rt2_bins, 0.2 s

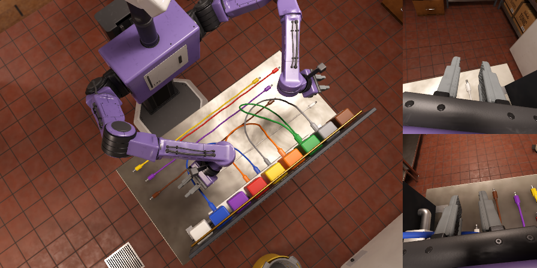R 526 -236 232, 0 -82 -58, -100 0 0, 29. L 553 426 232, 33 75 -58, 91 -41 0, 31. Base. Camera 594 -211 1345, -17 13 -98, 64 77 -1

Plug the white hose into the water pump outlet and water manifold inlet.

0 130 128 90 128 128 128 175 132 127 90 127 128 143 170 128 128 128
